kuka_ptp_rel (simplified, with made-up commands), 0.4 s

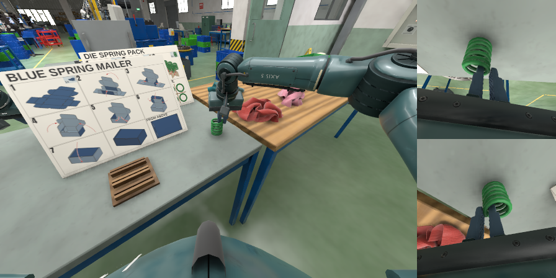R joints 107 16 -104 76 -85 75 -126, 581 -53 62, 28 3 -96, -9 100 1, 10. L joints 102 70 -98 56 88 -66 6, 553 645 67, 46 18 -87, -34 94 1, 11. Torso joints 243. Base. Head 0 40. Camera 114 0 360, 76 0 -65, 0 -100 0

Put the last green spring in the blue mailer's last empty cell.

R: PTP_REL {A1 3.91, A2 1.66, A3 1.85, A4 2.05, A5 2.25, A6 4.24, A7 1.40}
R: GRIP(0.3)
L: PTP_REL {A1 6.49, A2 -0.72, A3 2.57, A4 1.57, A5 -4.43, A6 -8.54, A7 3.59}
L: GRIP(0.0)
